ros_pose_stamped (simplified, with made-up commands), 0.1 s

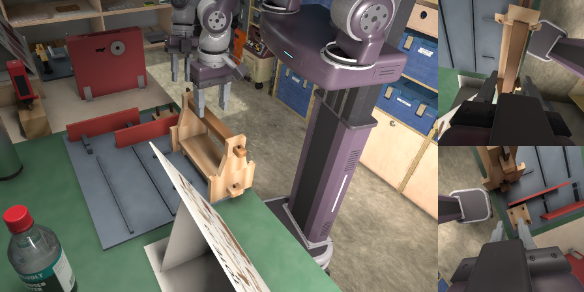R 408 -99 168, 13 31 -94, 99 4 15, 30. L 384 145 209, 0 0 -100, -97 -22 0, 56. Camera 594 810 656, -26 -73 -63, -95 30 4
right_pose: {position: {x: 0.4077, y: -0.0990, z: 0.1678}, orientation: {x: -0.673, y: -0.720, z: -0.159, w: 0.062}}
right_gripper: {position: 0.0301}
left_pose: {position: {x: 0.3843, y: 0.1454, z: 0.2093}, orientation: {x: -0.782, y: 0.623, z: 0.000, w: 0.000}}
left_gripper: {position: 0.0563}

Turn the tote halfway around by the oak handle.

right_pose: {position: {x: 0.4230, y: -0.1234, z: 0.1335}, orientation: {x: -0.643, y: -0.736, z: -0.166, w: 0.131}}
left_pose: {position: {x: 0.3850, y: 0.1457, z: 0.2090}, orientation: {x: -0.783, y: 0.623, z: 0.000, w: 0.000}}
